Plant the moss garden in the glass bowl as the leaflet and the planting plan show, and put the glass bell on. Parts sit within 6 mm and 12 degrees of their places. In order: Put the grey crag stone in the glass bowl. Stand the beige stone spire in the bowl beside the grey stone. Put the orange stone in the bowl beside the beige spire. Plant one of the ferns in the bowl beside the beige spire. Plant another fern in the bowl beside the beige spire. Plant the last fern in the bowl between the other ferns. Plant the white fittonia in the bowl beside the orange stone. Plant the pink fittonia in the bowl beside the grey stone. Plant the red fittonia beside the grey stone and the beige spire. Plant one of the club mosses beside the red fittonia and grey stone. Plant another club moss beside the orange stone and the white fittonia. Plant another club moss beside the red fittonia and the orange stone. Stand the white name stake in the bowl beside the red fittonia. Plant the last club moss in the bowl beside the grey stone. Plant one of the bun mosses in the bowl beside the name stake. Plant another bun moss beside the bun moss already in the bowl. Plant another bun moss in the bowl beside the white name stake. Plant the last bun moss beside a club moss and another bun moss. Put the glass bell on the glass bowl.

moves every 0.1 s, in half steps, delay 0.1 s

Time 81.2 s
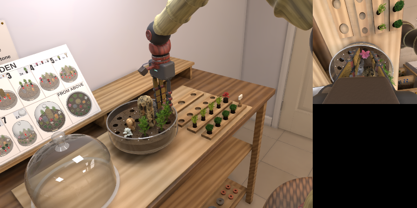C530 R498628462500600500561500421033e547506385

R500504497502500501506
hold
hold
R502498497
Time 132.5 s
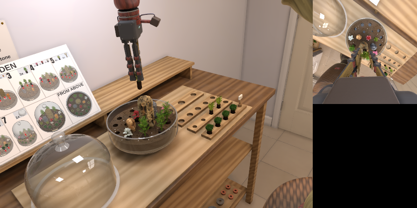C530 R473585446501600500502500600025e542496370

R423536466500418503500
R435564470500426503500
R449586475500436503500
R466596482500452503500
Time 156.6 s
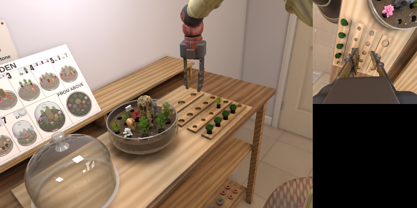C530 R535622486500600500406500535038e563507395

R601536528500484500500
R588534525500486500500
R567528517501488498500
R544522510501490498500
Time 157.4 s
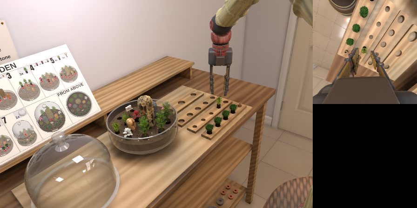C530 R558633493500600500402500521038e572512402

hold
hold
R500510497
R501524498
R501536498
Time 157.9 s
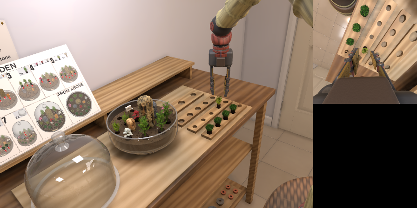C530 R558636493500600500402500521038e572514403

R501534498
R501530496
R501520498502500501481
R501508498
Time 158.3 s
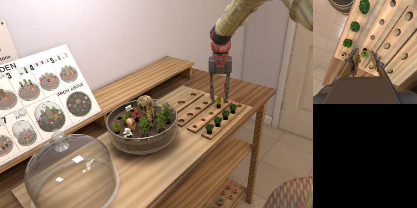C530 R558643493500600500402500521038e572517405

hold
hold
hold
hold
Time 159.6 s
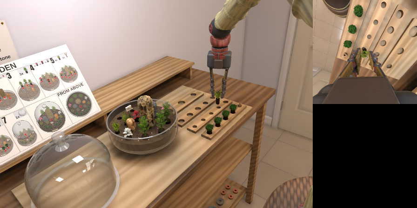C530 R555632492500600501409499542025e571510400

R426446475498592499500
R423452476499594502500
R423458476499596502500
R423462476499596502500
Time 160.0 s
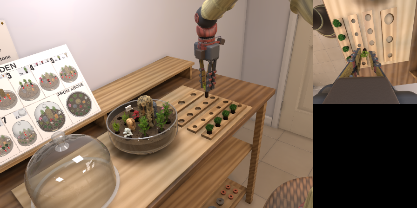C530 R539622488500600501455500589025e564506395

R420466473500596500500
R417468474500596500500
R417472474499596502500
R419476475499596502500
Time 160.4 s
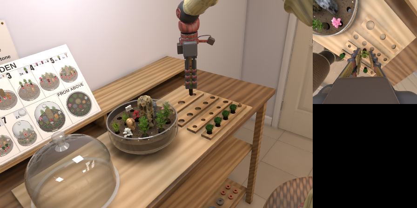C530 R522615483501600501523499597025e557505392

R422482475500598500500
R420484473500598500500
R420488473502598501500
R422494475500596503500
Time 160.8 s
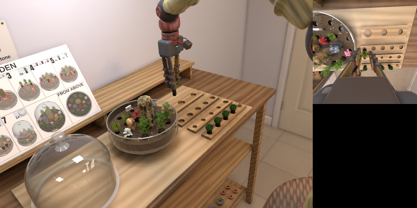C530 R504612478501600500581499558025e549506390

R431504476499590502500
R443512480499582502500
R459520485500564500500
R474518491502546501500
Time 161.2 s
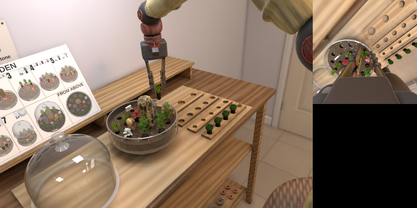C530 R490614474501600500600499499025e543510390

R488518493502530501500
R496514495500518503500
R501508496500508500500
hold
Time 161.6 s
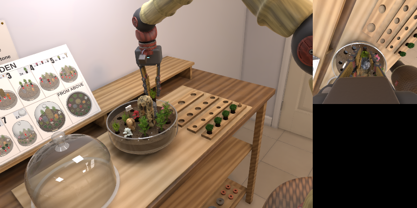C530 R487618473500600500598500479025e542511391

R500496497500500500500
hold
R501498496
R501508496
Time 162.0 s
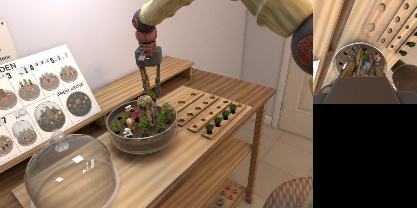C530 R487619473500600500598500479025e542511391

R501520496
R501526496
R502524497502500501500
R501518498
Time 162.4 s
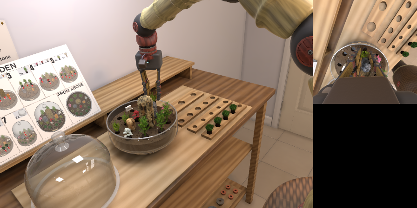C530 R487624473500600500598500479025e541513392

R502514497
R501512496
R500510497500500500510
R501504498500500500506
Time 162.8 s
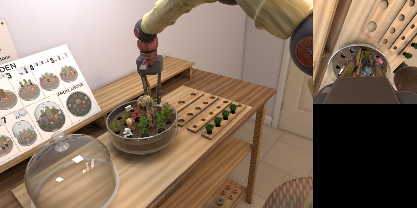C530 R487627473500600500598500479025e540514393

hold
hold
R501496496
hold
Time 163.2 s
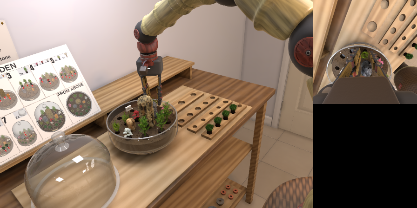C530 R487628473500600500598500479031e540514393

hold
hold
R502482497
R502462497
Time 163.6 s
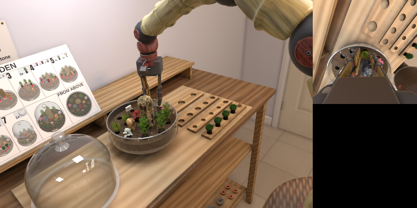C530 R487628473500600500598500479031e540514392

R502432497500504500500
R506412495500508500500
R520408490500522500500
R538422479500538500510
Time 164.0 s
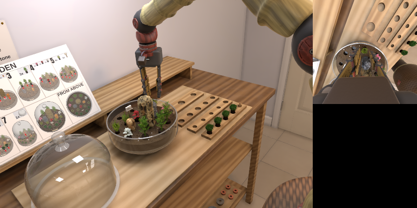C530 R488616473500600500597500476031e542510390

R563452469500554500500
R580478462500566500500
R592510456498574499500
R594528453498576499500
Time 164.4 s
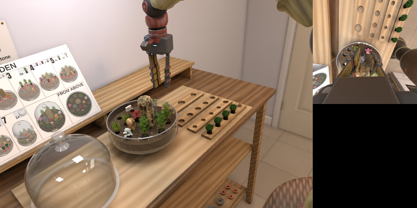C530 R502606466499600501578501437035e554498380

R594546453498574499500
R592554453498572499500
R588562455498568499500
R584566457498566499500
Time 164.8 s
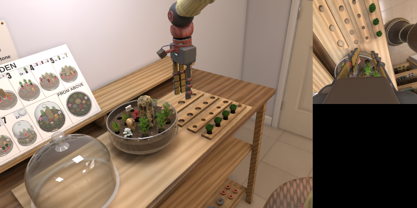C530 R521617457499600500534500406041e562495374

R577568463500562497500
R565566469501554498500
R545554476501540498500
R529540484500530500500
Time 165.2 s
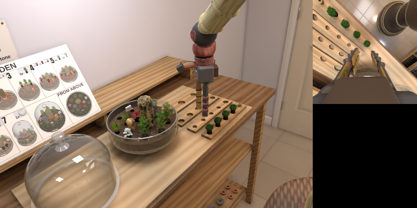C530 R536631450499600500492500400041e566496374

R516528489500520500500
R509518494501512498500
R504508495
hold
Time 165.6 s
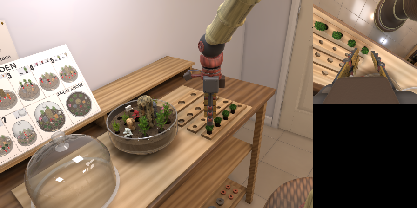C530 R539638449500600500479500402041e566497376

R501498496500500500500
hold
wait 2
R501506498
R498514499
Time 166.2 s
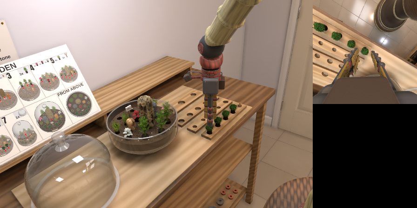C530 R539638449500600500479500402041e566498376

R498522499
R500522500
R501518498
R502512497500500500483
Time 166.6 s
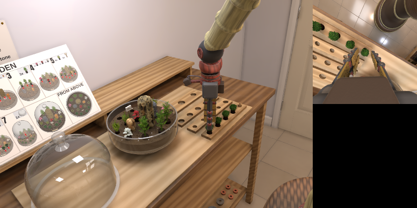C530 R539643449500600500479500402041e565500379

R501506496
hold
hold
R501496498
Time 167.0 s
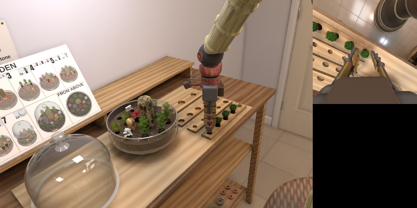C530 R539645449500600500479500402034e565501380

hold
R501494498
R501482498
R501464498
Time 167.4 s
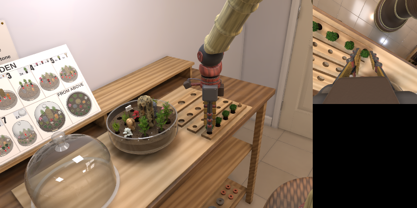C530 R539645449500600500479500402030e565500379

R500438497500496500500
R497416498500488500500
R481400499500468500500
R463398500500448500500
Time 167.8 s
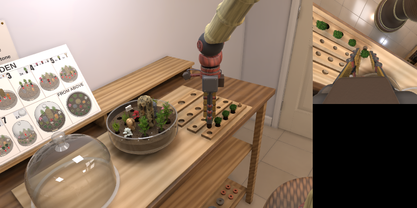C530 R538631449500600500485500401030e567494371

R442408504500432500500
R428420509497424500500
R420434511497418500500
R414444511499414502500
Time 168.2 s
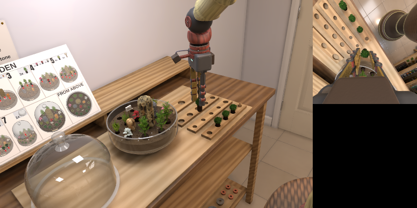C530 R526613451500600500535500406030e564491368

R413454510500414503500
R411458509502414501500
R410466508502414501500
R408472509499414502500
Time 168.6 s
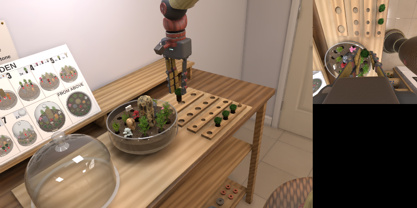C530 R509605453500600500579500439030e558492370

R407478511499412502500
R407484511500412503500
R408490509502412501500
R408494509502412501500
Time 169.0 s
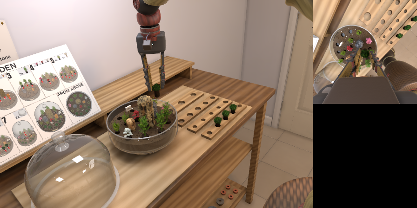C530 R487600456500600500600500506030e545499377

R408502509500412503500
R410512511500412503500
R413524510500412503500
R418534509500414503500
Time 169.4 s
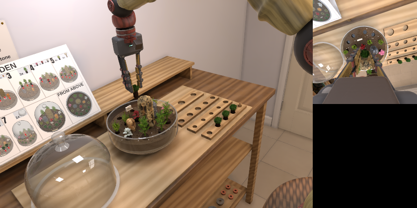C530 R467602459501600499576500565030e533509383

R431548506500422503500
R446556505503434502500
R469552502503454502500
R487542498502472501500
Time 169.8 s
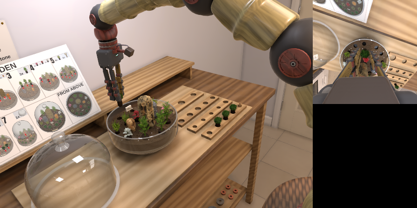C530 R453613461501600500532500595030e524519388

R497528498500484503500
R500520497500492503500
hold
hold
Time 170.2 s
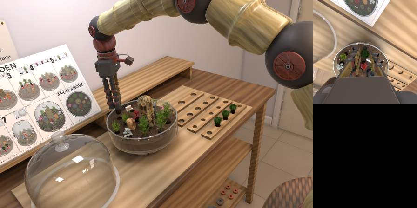C530 R452619461499600500522500598030e523521388

hold
R502498497
R502500497
R502510497501498498500
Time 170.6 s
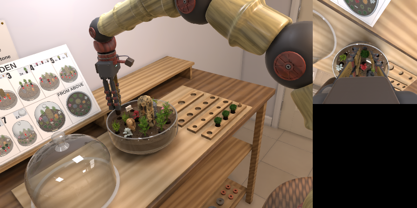C530 R452620461499600500522500598030e523521388

R502520497
R501526496
R500526497
R501522498
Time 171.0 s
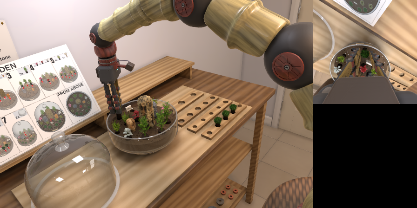C530 R452626462500600500521500598030e522523389

R502516497
R502510497
R502508497500500500510
R501504496500500500506
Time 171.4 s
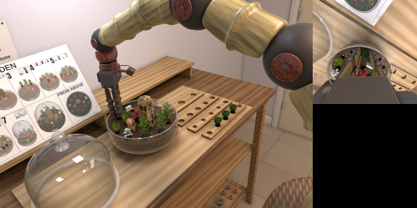C530 R452629462500600500521500598030e522524390

hold
hold
hold
hold
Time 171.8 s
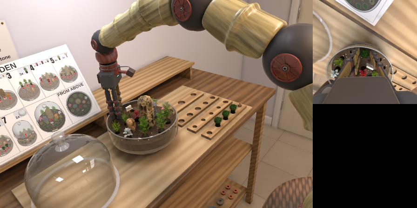C530 R452630461500600500521500598038e521525390

hold
hold
hold
hold
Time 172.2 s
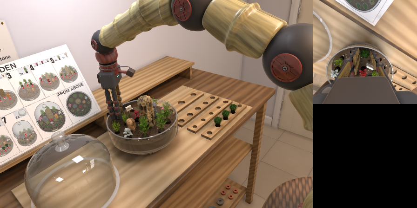C530 R452630461500600500521500598036e522525390

hold
R502482497
R502466497500502500500
R504438498500506500500
R510420497500512500500
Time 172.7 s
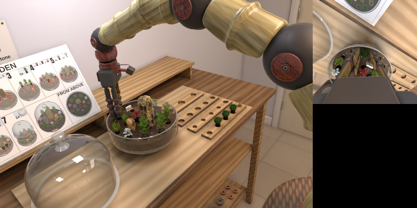C530 R452625461500600500522500598036e523522389

R522406497500526500500
R544408495500542500506
R567422497500556500500
R587442497498566499500
